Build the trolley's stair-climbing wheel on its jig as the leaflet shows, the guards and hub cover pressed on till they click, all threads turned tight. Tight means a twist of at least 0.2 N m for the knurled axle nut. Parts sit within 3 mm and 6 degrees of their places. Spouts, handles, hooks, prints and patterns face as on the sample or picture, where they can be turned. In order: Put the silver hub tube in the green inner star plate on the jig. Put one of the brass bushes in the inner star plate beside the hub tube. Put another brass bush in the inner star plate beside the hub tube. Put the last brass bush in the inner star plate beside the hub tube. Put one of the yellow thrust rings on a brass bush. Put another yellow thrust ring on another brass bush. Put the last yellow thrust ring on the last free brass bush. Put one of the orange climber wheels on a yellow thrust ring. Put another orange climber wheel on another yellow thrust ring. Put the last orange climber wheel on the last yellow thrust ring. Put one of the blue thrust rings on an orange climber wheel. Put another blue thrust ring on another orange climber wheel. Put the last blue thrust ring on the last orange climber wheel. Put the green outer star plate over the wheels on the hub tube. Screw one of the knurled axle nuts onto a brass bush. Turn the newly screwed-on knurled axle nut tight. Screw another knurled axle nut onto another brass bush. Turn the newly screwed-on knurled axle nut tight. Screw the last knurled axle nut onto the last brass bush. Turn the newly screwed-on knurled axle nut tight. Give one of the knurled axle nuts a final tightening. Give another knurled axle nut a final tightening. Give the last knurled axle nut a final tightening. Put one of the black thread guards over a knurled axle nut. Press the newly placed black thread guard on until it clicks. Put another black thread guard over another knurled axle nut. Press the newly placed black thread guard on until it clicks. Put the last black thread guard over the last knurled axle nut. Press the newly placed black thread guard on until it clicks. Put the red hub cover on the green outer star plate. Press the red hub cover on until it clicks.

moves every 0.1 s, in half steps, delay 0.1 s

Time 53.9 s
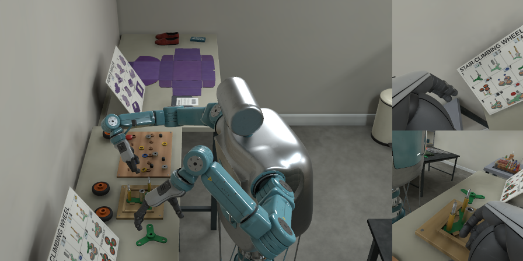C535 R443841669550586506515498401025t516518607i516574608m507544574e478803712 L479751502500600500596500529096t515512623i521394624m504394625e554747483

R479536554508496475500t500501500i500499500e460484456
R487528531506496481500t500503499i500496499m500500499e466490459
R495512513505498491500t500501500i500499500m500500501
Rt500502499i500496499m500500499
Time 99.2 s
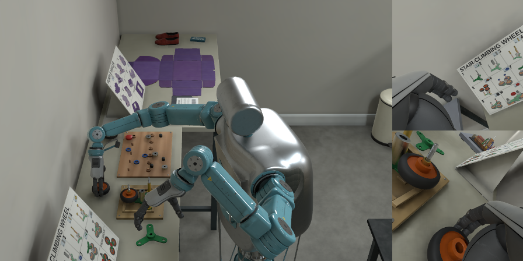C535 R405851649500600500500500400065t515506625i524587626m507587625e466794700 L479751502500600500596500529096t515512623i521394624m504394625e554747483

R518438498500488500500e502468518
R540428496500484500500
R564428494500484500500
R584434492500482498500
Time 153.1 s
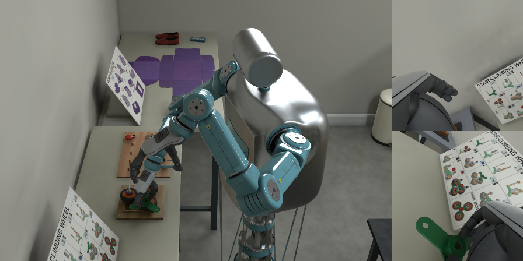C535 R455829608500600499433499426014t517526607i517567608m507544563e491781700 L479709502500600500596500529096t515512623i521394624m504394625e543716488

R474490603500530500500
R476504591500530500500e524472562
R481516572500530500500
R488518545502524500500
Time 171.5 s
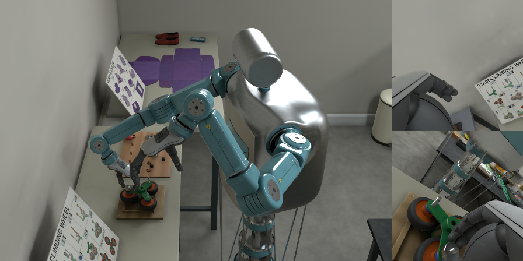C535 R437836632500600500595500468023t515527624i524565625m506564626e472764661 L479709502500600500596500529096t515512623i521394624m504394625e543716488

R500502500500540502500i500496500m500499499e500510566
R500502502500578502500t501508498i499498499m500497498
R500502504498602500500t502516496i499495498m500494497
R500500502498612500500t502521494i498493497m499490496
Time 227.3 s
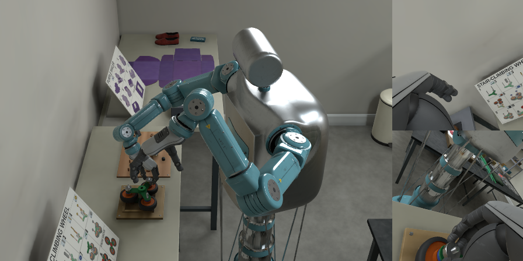C535 R456837644499600501569501427019t515529624i524563625m506563624e486770706 L479709502500600500596500529096t515512623i521394624m504394625e543716488

R500500500498610500500t502516496i499492498m500493498
R500500500498604500500t502517495i499491497m500493497
R500500500498598500500i498491497m500492497
R500500500500592500500e542490542
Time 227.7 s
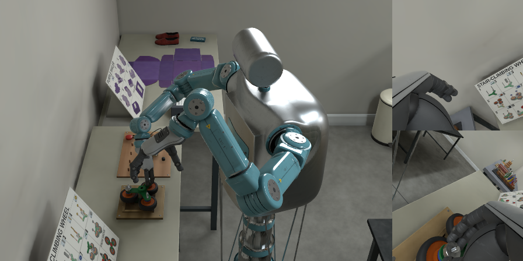C535 R456837644500600501499501400018t514530624i524562625m506563625e497767720 L479709502500600500596500529096t515512623i521394624m504394625e543716488

R502500498500590500500e551518527
R502500496498590502500e567554510
R502500496498600502500e581584486
R500500498500610500500
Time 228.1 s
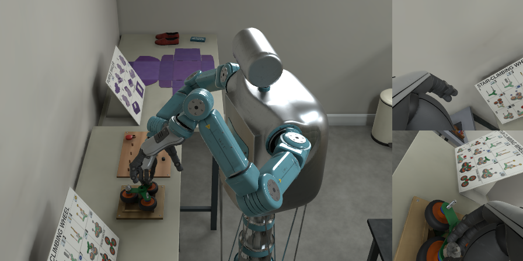C535 R457837644500600500436500423018t514529624i524562625m506563625e510777723 L479709502500600500596500529096t515512623i521394624m504394625e543716488

R498500500500614500500
R496500500500614502500
R496500500500614502500
R498500500500614500500
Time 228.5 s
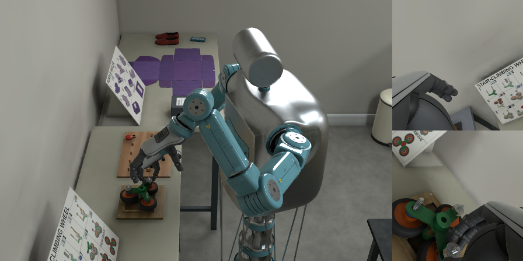C535 R456837644500600499400500494018t514529624i524562625m506563625e522796706 L479709502500600500596500529096t515512623i521394624m504394625e543716488

R500500500502614500500
R500498500502614500500
R500498500502614500500
R500498498502602500500t502512497i499495499m500495499e479508383
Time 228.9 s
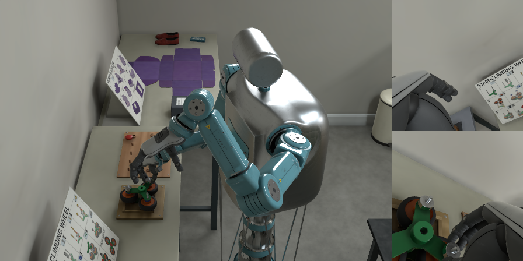C535 R456837644500600499429500570018t515529624i524562625m506563625e524806678 L479709502500600500596500529096t515512623i521394624m504394625e543716488

R500498498502562500500t502513496i499494498m500495498
Rt503515496i499493498m500494498
Rt502513497i499493498
Rt502512497i499494498m500494497
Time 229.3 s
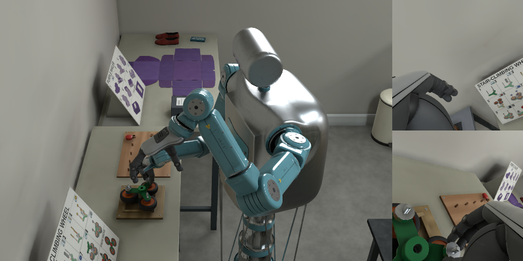C535 R456837644500600500451500587019t515529624i524563625m506563625e522806669 L479709502500600500596500529096t515512623i521394624m504394625e543716488

Rt501508498i499496499m500496498
Rt500502500i500499500m500499500
Rt500499500i500501500m500501500
R500500500500496500500t500499500i500501500m500501500
R500500500500482500500t500498500i500502500m500502500
R500500500500444500500t500498500i500503500m500502500
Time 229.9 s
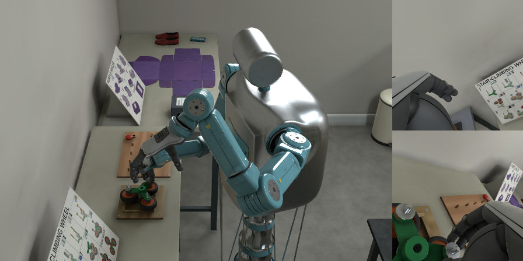C535 R456837644500600500448500586022t514527624i524564625m506565625e522806670 L479709502500600500596500529096t515512623i521394624m504394625e543716488

R500500500500408500500t500498500m500503500
R502502502500392500500e510480628
R502500500500388498500m500501500
R502500500500386498500i500501500m500501500
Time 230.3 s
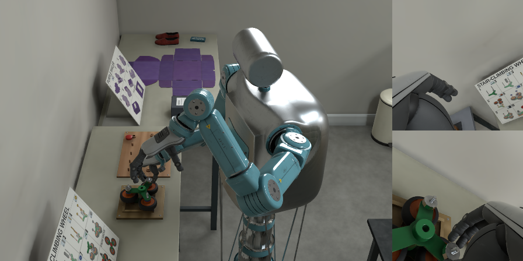C535 R456837644500600501404500526027t514525624i525567625m506568625e524802695 L479709502500600500596500529096t515512623i521394624m504394625e543716488

R500500500500386500500e474426627
R500500500498388500500t501500500i499501500
R502500500498390498500i499501500
R500500500498394498500
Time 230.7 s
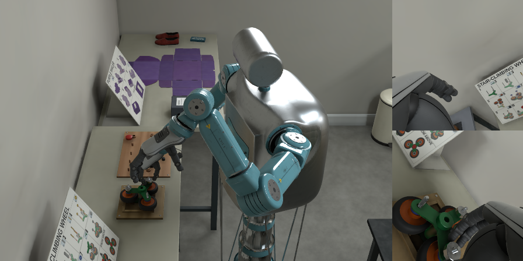C535 R457837644499600501415500447028t515525624i524568625m506569625e516785718 L479709502500600500596500529096t515512623i521394624m504394625e543716488

R498500500498400498500
R496498502500406498500
R496498504500410498500
R496498502498408498500
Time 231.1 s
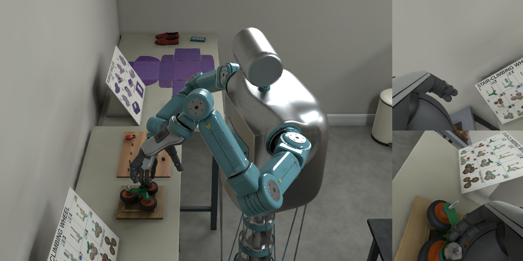C535 R457837644500600502470501405028t515525624i524568625m506569625e504772722 L479709502500600500596500529096t515512623i521394624m504394625e543716488

R496498500498402498500
R498498498498394500500
R500498498500390500500
R500498498500388500500
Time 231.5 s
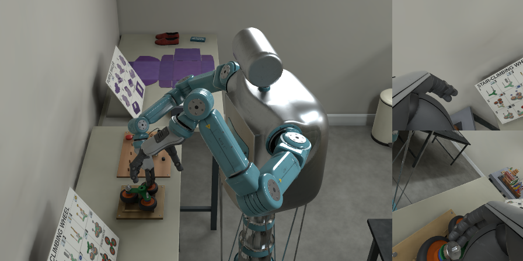C535 R456837644499600500544501410028t515525624i524568625m506569625e493773712 L479709502500600500596500529096t515512623i521394624m504394625e543716488

R500500498500388498500
R500500498502388500500e440488413
R500500500502388500500
R498500500502388502500
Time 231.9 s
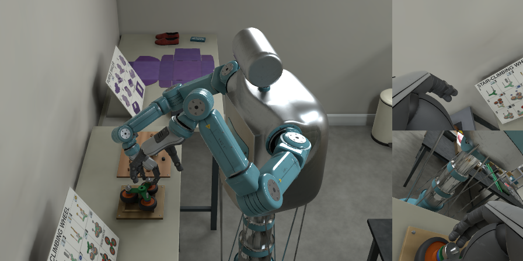C535 R456837644500600499596500471028t515525624i524568625m506569625e481772694 L479709502500600500596500529096t515512623i521394624m504394625e543716488

R500500500502388500500e465482431
R500500500502400500500e467468449
R498500500502442500500
hold
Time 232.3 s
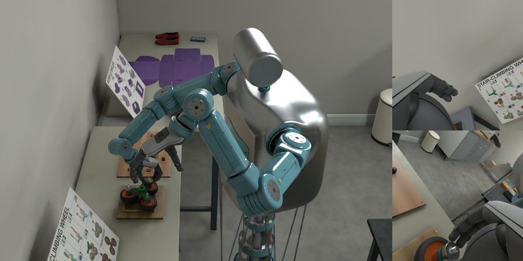C535 R456836644500600500593500536028t515525624i524568625m506569625e475767683 L479709502500600500596500529096t515512623i521394624m504394625e543716488

R500502502500498502500
hold
R502500500
hold
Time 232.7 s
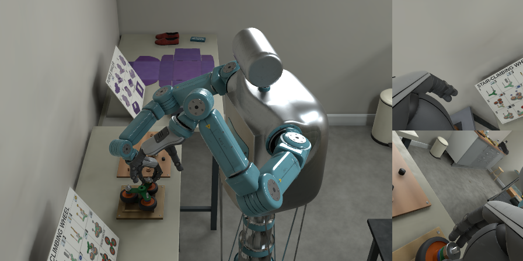C535 R456837644499600500593501537028t515525624i524568625m506569625e475767684 L479709502500600500596500529096t515512623i521394624m504394625e543716488

R500500500
Rt500504500i500496500m500496500
Rt500505500i500495500m500495500
R500500498500500498500i500495500m500495500
Rt500499500i500495500m500495500
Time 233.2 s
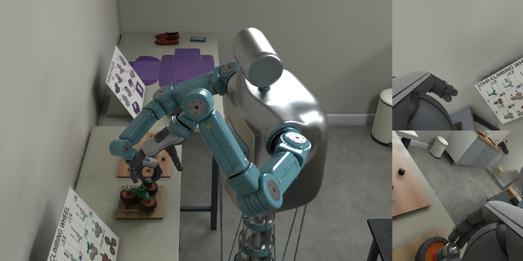C535 R456837644499600500593500536023t515527625i524565626m506565625e475767683 L479709502500600500596500529096t515512623i521394624m504394625e543716488

Rt500503499i500498499m500499499
R500500500500504500500t501511497i499495498m500496498
R500500500500522500500t501519495i499493498m499493497
R500500500500560500500t502521493i499491497m499491496
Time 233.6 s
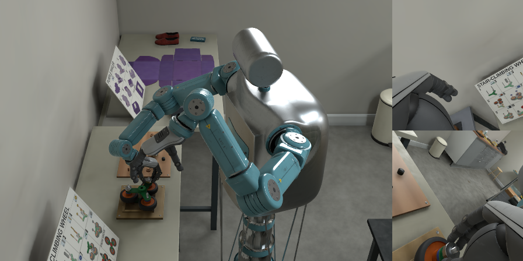C535 R456837644500600500594500534021t515528624i524564625m507564625e475768684 L479709502500600500596500529096t515512623i521394624m504394625e543716488

R502500500500594500500t502520494
R500500500500610500500i498489497m500490496e525504570
R500500500500612500500i498490497
R500500500500612502500m500491497
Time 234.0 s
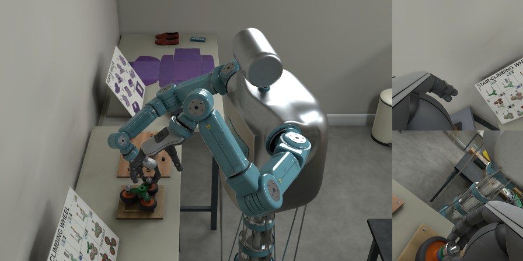C535 R456837644500600501594500467019t515530624i524563625m506564625e480769697 L479709502500600500596500529096t515512623i521394624m504394625e543716488

R500500500500612502500
R500500500498612500500
R500500500498610500500e554482579
R498500500500602500500
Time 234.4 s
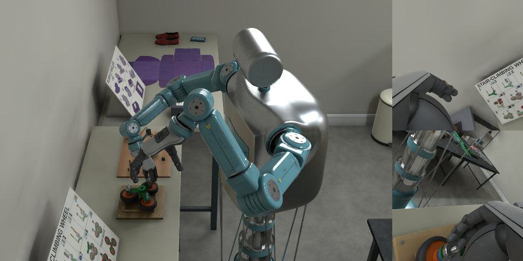C535 R456837644500600501540501408019t515530624i524563625m506563625e492768715 L479709502500600500596500529096t515512623i521394624m504394625e543716488

R498502500500596500500
R500502500498592500500e542496540
R502500498498588500500e553524525
R502500496500588500500e565558508
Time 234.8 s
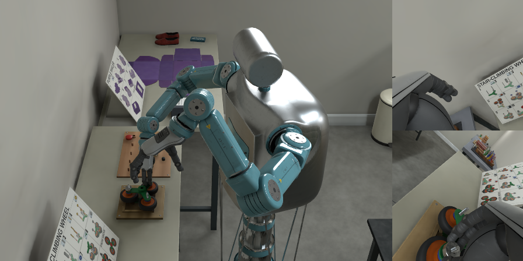C535 R456837644500600501472501404019t515530624i524563625m506563625e501767724 L479709502500600500596500529096t515512623i521394624m504394625e543716488

R500500496500596500500e575582487
R500500498500606502500
R498500500500612502500
R498500500500614502500
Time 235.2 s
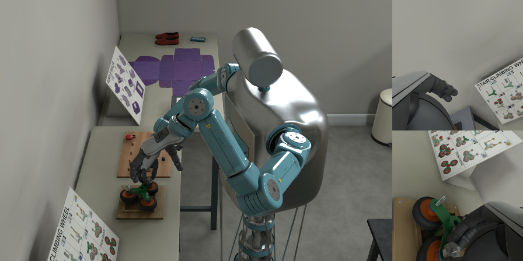C535 R456837644500600500416500446019t515529624i524563625m506563625e516785718 L479709502500600500596500529096t515512623i521394624m504394625e543716488

R498500500500614500500
R498500498500614500500
R498500498502614500500
R498500498502614500500e497546366
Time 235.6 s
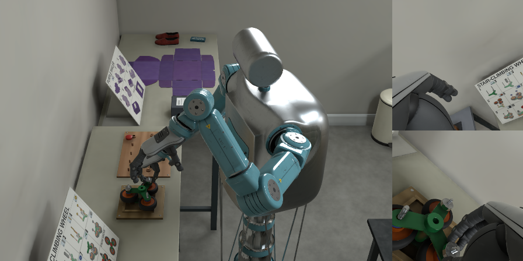C535 R456837644500600499403500526019t515529624i524563625m506563625e523802694 L479709502500600500596500529096t515512623i521394624m504394625e543716488

R500500498502614500500
R500500498502602498500
R500500498502562498500e494504416
hold
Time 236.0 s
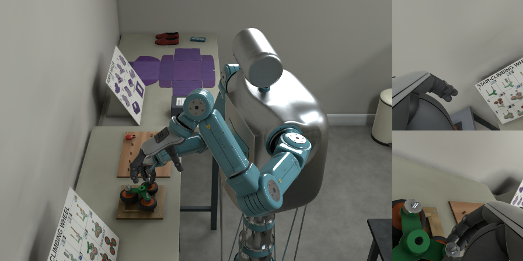C535 R456837644500600499447500585019t515529624i524562625m506563625e522806671 L479709502500600500596500529096t515512623i521394624m504394625e543716488

hold
hold
Rt502514496i499494498m500494498
Rt501504499i500498499m500498499
R500500498500488498500t500499500i500501500m500501500
